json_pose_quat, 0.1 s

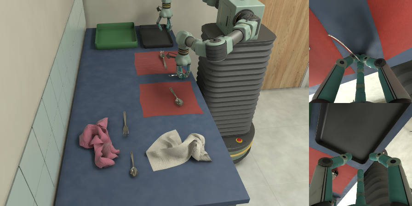R 420 -270 119, 1 0 -100, -100 1 -1, 49, tips 0 -33 146, 28 16 146, -28 16 146. L 400 207 16, 0 0 -100, 3 -100 0, 0, tips 0 7 148, 5 -4 148, -8 -4 147. Base. Camera 747 1569 874, -11 -79 -61, -99 13 0
{"right": {"position": [0.420, -0.270, 0.119], "rotation": [0.004, -0.705, 0.709, 0.000], "gripper": 0.049, "thumb": [0.000, -0.033, 0.146], "index": [0.028, 0.016, 0.146], "middle": [-0.028, 0.016, 0.146]}, "left": {"position": [0.400, 0.207, 0.016], "rotation": [0.002, -1.000, -0.017, -0.001], "gripper": 0.000, "thumb": [0.000, 0.007, 0.148], "index": [0.005, -0.004, 0.148], "middle": [-0.008, -0.004, 0.147]}, "base": [0.000, 0.000, 0.000]}

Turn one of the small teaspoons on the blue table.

{"right": {"index": [0.028, 0.017, 0.146], "middle": [-0.028, 0.017, 0.146]}, "left": {"position": [0.400, 0.205, 0.015], "gripper": 0.005, "thumb": [0.000, -0.008, 0.139], "index": [-0.013, 0.008, 0.135], "middle": [0.009, 0.006, 0.135]}}
